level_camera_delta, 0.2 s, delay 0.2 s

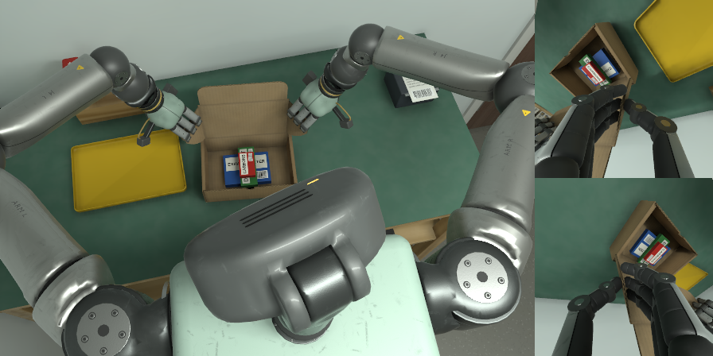R 87 990 608, -34 94 4, -67 -21 -71, 0, tips 0 -10 144, 23 5 145, 0 6 146, -23 7 147. L -197 989 580, 33 94 11, -81 23 54, 0, tips 0 7 144, 23 -5 145, 0 -8 147, -23 -10 147. Base. Camera 2004, 0 91 41, 100 0 0

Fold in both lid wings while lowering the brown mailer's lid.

R489500492495534508500t500512494i500496498m500495498r500488494 L512500494496466492500t500486493i500502499m500510495r500509496 B500500500
